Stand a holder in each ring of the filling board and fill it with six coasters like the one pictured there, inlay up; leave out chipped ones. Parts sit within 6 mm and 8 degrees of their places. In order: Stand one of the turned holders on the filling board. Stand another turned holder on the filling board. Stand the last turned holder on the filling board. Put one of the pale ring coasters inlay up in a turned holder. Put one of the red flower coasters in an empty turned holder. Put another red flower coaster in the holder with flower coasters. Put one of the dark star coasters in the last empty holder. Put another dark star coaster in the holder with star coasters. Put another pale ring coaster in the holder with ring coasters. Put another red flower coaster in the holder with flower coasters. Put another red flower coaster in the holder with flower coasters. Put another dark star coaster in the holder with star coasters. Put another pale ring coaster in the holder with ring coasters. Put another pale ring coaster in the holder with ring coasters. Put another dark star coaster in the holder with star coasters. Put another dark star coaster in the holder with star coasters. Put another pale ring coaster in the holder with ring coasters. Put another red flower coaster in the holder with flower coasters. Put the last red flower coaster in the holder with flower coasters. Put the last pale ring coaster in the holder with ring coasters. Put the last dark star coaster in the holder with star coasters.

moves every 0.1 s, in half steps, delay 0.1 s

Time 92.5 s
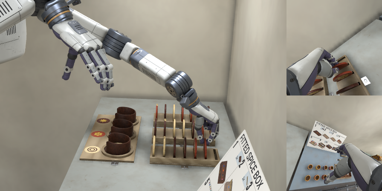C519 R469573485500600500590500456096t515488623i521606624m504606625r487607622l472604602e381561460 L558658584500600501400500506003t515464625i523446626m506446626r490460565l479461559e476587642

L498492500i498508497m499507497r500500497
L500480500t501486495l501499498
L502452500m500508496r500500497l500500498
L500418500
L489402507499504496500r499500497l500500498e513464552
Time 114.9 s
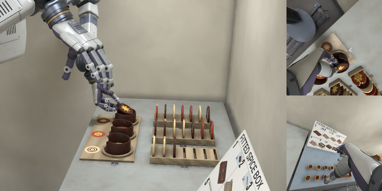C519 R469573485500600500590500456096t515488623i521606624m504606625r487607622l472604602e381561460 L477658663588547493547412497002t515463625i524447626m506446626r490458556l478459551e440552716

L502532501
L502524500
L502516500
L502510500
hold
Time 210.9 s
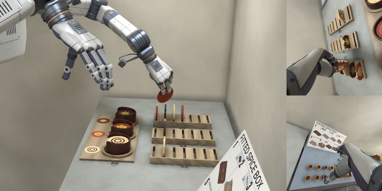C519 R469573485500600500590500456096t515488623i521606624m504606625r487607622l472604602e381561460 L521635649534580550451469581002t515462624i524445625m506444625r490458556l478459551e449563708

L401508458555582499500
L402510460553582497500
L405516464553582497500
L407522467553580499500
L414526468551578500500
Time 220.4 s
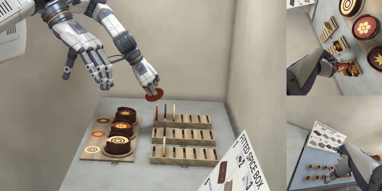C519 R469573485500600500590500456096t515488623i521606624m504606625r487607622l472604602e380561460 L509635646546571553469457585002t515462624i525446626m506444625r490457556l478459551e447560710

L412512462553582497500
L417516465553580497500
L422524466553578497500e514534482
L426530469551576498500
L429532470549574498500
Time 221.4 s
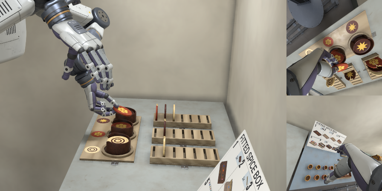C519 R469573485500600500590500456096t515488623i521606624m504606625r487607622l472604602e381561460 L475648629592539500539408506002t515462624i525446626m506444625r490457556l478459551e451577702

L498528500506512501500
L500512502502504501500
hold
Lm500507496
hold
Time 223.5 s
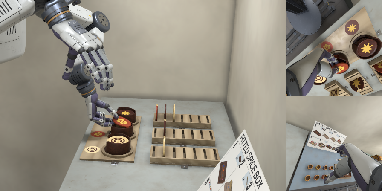C519 R469573485500600500590500456096t515488623i521606624m504606625r487607622l472604602e380561460 L475658629589546496546411499008t515466624i525443626m507443625r490457556l478459551e451581700

L496502499502500516500t500502500i499496499m500494500r500502506l500502505
L489500498501500512500i499500500m499495501r500501504
L480498501500500508500t500499500l500500502
L472492503m500499501r500500502l501500502
L469480501498494500500m500502500
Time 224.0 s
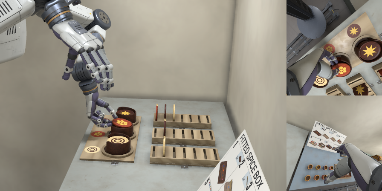C519 R469573485500600500590500456096t515488623i521606624m504606625r487607622l472604602e380561460 L472658629583556496556417499017t515469624i524438625m506435625r490460562l478461556e452579700

L473466500494484499500m500503500r500500502
L487458499485464499500r500500502l500500502
L502460500479446499500r500500502
L524466504473430498500r500500502
L543468514466418496500l500500501
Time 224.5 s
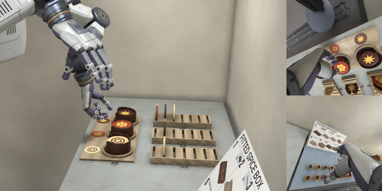C519 R469573485500600500590500456096t515488623i521606624m504606625r487607622l472604602e380561460 L468650630582556513552418524015t515469624i524438625m506438625r490460565l479461559e451577702

L557470521462408495500
L564472525462406495500
L569474528461406493500
L574474531459406494500
L579478536457406492500
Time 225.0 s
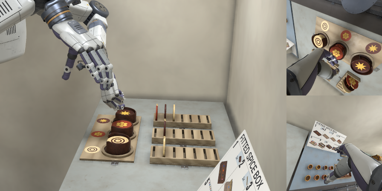C519 R469573485500600500590500456096t515488623i521606624m504606625r487607622l472604602e380561460 L483643637556565552505435576015t515469624i524438625m506438625r490460566l478461560e449571706

L586484541454408491500
L590492546454410489500
L595496551452410487500
L598498554450412488500
L600500556450414490500
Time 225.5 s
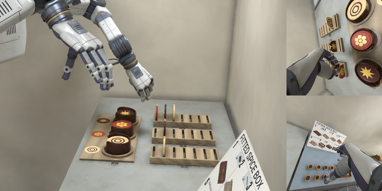C519 R469573485500600500590500456096t515488623i521606624m504606625r487607622l472604602e380561460 L505641649517585550436471571015t515469624i524438625m506438625r490460566l478461560e447563710

L603508559447418492500e500490502
L603514559447424492500e505500497
L597520559449432494500
L585528553453440495500
L558538535468460497500
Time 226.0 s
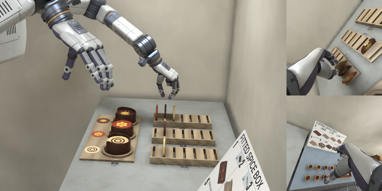C519 R469573485500600500590500456096t515488623i521606624m504606625r487607622l472604602e380561460 L530644662499599512402497520015t515469624i524438625m506438625r490460566l478461560e447561710

L529548518483480498500
L509552504494492499500
L502548500
L500536498
L498524500
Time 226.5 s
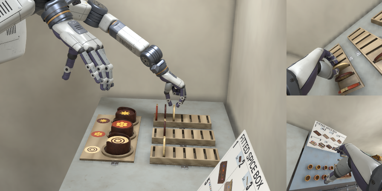C519 R469573485500600500590500456096t515488623i521606624m504606625r487607622l472604602e381561460 L536656666499600499400499506015t515469624i524438625m506438625r490460566l478461560e449569707

L498512500
hold
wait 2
Lt500496500i500505500m500505500
hold
Lt500496500i500506500m500505500
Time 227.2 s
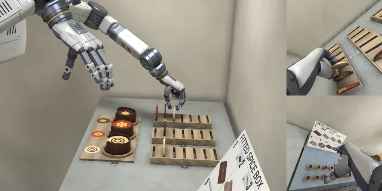C519 R469573485500600500590500456096t515488623i521606624m504606625r487607622l472604602e381561460 L536658666499600500400499506014t515468624i524439626m506439625r490460566l478461560e449571706

Lt500496500i500506500m500505500
Lt500496500i500506500m500505500
Lt500501500i499501500m500505500
Lt500496499i499503499m500501499
Lt501489496i498505497m500502497r500500498l501499498
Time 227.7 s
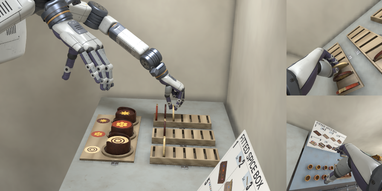C519 R469573485500600500590500456096t515488623i521606624m504606625r487607622l472604602e381561460 L536658666499600500400499506004t515465625i525446626m506446626r490460566l478461560e449571706

Lt501484494i498507497m500505496r500500497
L500500500i498507497l501499497
L500492500i498508497r500500497
L500478500t501487496r500500497l500500498
L500450500r500500497l500500498
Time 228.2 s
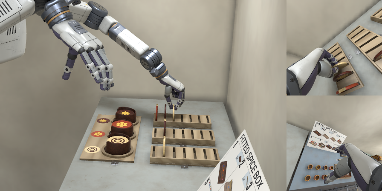C519 R469573485500600500590500456096t515488623i521606624m504606625r487607622l472604602e381561460 L536657666499600500400499506002t515463624i523446626m507445625r490460562l479460556e449570707

L500418500
L492402492501500496500r500500497l500499498
L475408475499500488500
L454436454499500480500r500499497l500499498
L434468434499500469500
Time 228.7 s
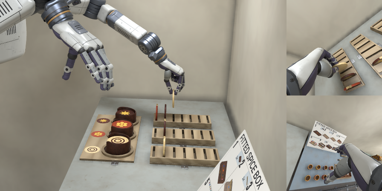C519 R469573485500600500590500456096t515488623i521606624m504606625r487607622l472604602e381561460 L534638663504600500400504506002t515463624i523446626m507445625r490460559l479459553e446560711

L418494417499500463500l500499498
L409506405498500457500r499499499
L405508398497500453500
L404508396495502454500e503592477
L402508394495502454500e497620464
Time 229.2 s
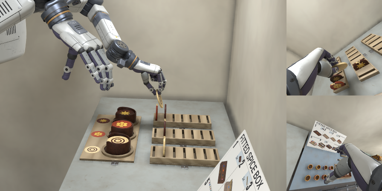C519 R469573485500600500590500456096t515488623i521606624m504606625r487607622l472604602e381561460 L514635642536593499407536506002t515463624i523446626m507445625r490458556l478458551e443561713

L402510396497500453500e488642449
L403516398497498453500e476654434
L405526398499500453500e462654419
L405538400499500453500e452644407
L408548403499500453500e448626397
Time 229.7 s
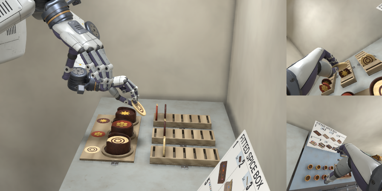C519 R469573485500600500590500456096t515488623i521606624m504606625r487607622l472604602e381561460 L491636616571571496430571504002t515463624i523446626m507445625r490458556l478458551e439596699

L416554409497500455500e450604397
L438558431499500463500
L461558458500500475500
L483548481499502486500
L495534495498502492500
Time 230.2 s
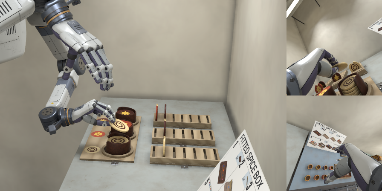C519 R469573485500600500590500456096t515488623i521606624m504606625r487607622l472604602e381561460 L473648596591542495458591503002t515463624i523446626m507445625r490458556l478458551e427620676

hold
hold
hold
L503504497503500505500
L507508496504500509500t502486495i499507497r500499499
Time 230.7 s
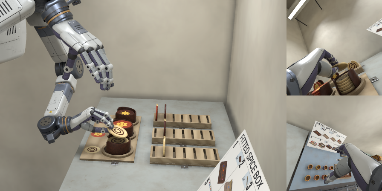C519 R469573485500600500590500456096t515488623i521606624m504606625r487607622l472604602e381561460 L473653596592539494461592502002t515463624i523446626m507445625r490458556l478458551e426621674

L509512496502500508500
L508518498
L506516499
L504510499
hold
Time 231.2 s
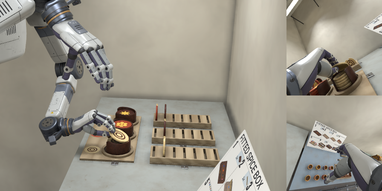C519 R469573485500600500590500456096t515488623i521606624m504606625r487607622l472604602e381561460 L474656595590543495457590504002t515463624i524446625m507445625r490457556l478458551e426622673

hold
hold
L500502500500500502500t501493498i499503499m499503499
L500504500501500504500t499500500i500501500m500501500
L500506500501500504500t500502500i500498500m500498500
L500506502501500506500t500504500i500496500m501496500
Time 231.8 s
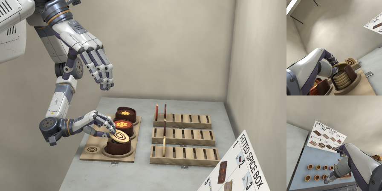C519 R469573485500600500590500456096t515488623i521606624m504606625r487607622l472604602e381561460 L474657595590544495456590504003t515464624i524445626m506445625r490457556l478458551e426622673

L500506502499500506500t500503500i500495500m500495500
L500506500499500506500t500503500
L494506499499500506500
L487504499501500506500
L478500501
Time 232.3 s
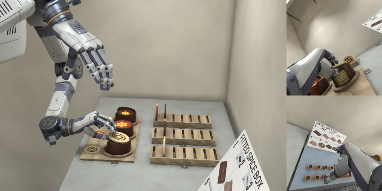C519 R469573485500600500590500456096t515488623i521606624m504606625r487607622l472604602e381561460 L474659595587549495451587504013t515468624i524440626m507440625r490457556l478458551e426622674

L469496501
L468480504499500504500e497496511
L477460508500500508500i500498500m500499500r500500501l500500501
L504444524501500520500t500499500r500500503l501502503
L532436546502500533500r500503505l501503504
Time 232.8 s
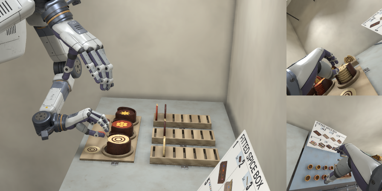C519 R469573485500600500590500456096t515488623i521606624m504606625r487607622l472604602e381561460 L467655596585553495448585504013t515468624i524440626m507439625r490457556l478458551e424621676

L563440573501500539500t501500500r500502506l500501504
L582450591502500541500r500501503l500501502e557394599
L593462601502500543500t500501500r500500502l500500502e563370598
L595472602502500543500r500500502e555354589
L594484605502500541500r500501503l501500502e541346576
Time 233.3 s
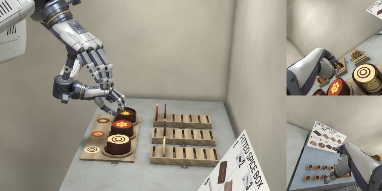C519 R469573485500600500590500456096t515488623i521606624m504606625r487607622l472604602e380561460 L482642615563578496423563506015t515468624i524438626m507439625r490460562l478461556e436599698

L594492607504498540500r500500502
L597498608504498540500r500500502l500500502
L597502608502498541500l500500502
L596508606502498541500r500500501
L594514605502498541500
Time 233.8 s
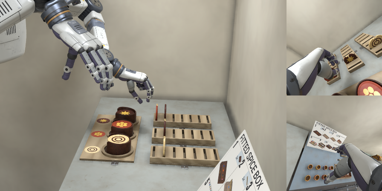C519 R469573485500600500590500456096t515488623i521606624m504606625r487607622l472604602e380561460 L508641645527596499404527506015t515469624i524438626m507439625r490460566l478461559e442558713

L587520596501500537500
L578524584500500533500
L551536556499500523500
L526548529501500512500
L507552511
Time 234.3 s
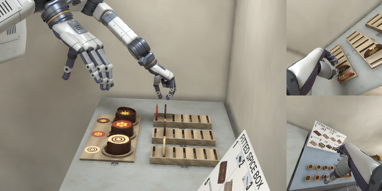C519 R469573485500600500590500456096t515488623i521606624m504606625r487607622l472604602e380561460 L526647665502600500400502506015t515469624i524438626m507439625r490460566l479461560e444559713

L500546502
L498536500
L500524498
L500512498
hold
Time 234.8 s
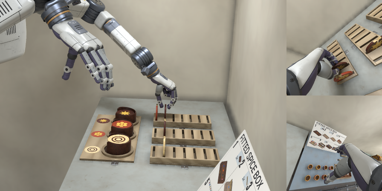C519 R469573485500600500590500456096t515488623i521606624m504606625r487607622l472604602e381561460 L527657666500600500400500506015t515469624i524438626m507439625r490460566l479461560e445566710

hold
hold
Lt500495500i499506500m500505500
hold
Li500506500m500505500
Lt500496500i500506500m500505500
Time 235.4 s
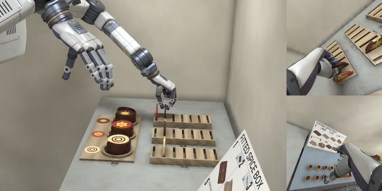C519 R469573485500600500590500456096t515488623i521606624m504606625r487607622l472604602e381561460 L527658666500600501400500506006t515465624i523443626m507443625r490460566l479461560e445567710

Lt500498500i500506500m500505500
Lt500499500i500503499m500501500
Lt501493498i499504498m499502499r500500499l500500499
Lt501486495i498505497m499504497r500500497l501500497
Lt502483494i498507497m499505497
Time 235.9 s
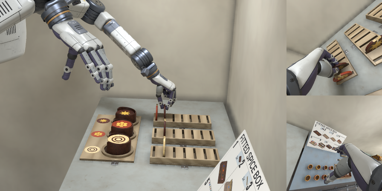C519 R469573485500600500590500456096t515488623i521606624m504606625r487607622l472604602e381561460 L527658666500600501400500506003t515464625i524446626m506445626r490460565l478461559e445566710

Lt501485495m500506497r500500497l501499497
L500492500i498509497m500507497r500500497l501500498
L500480500l500500498
L500450500r500500497l500500498
L500416500
